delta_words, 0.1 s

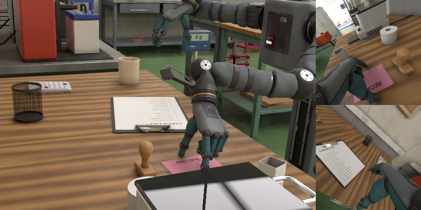R 64 234 1382, 0 100 0, -92 0 -38, 96, tips 15 -12 123, 21 106 124, 4 106 125, -13 107 122, -28 104 102. L 97 411 838, -25 96 -11, -40 0 91, 62, tips 16 6 124, 15 -98 125, 6 -44 74, -10 -40 66, -22 -39 60. Camera 423, 1 32 95, 100 -4 0

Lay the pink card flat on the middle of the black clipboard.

R right 0 L down 9 away 2 tipnear 1 tipright 1 close 6t499495501i500505501m500500500r500500500l501500501
